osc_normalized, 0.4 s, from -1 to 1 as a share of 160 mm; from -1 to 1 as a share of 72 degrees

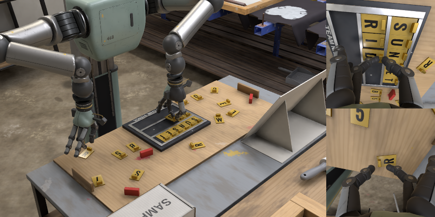R 359 -356 55, 2 -5 -100, 36 -93 6, 26, tips 0 -23 145, 23 102 129, 0 21 146, -23 99 132. L 467 0 66, -3 1 -100, 100 0 -3, 3, tips 0 11 144, 23 -87 141, 0 -9 146, -23 -78 145. Base. Camera 1558 -1018 987, -65 57 -51, 67 74 -3

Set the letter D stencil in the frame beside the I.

[0.007, 0.014, 0.005, 0.000, 0.000, 0.000, 0.58, 0.000, 0.000, 0.000, 0.000, 0.000, 0.000, 0.000, 0.000, 0.000, 0.000, 0.000, 0.000, -0.001, 0.010, -0.006, 0.000, 0.000, 0.000, 1.00, 0.000, 0.000, 0.000, 0.000, 0.000, 0.000, 0.000, 0.000, 0.000, 0.000, 0.000, 0.000, 0.000, 0.000, 0.000]
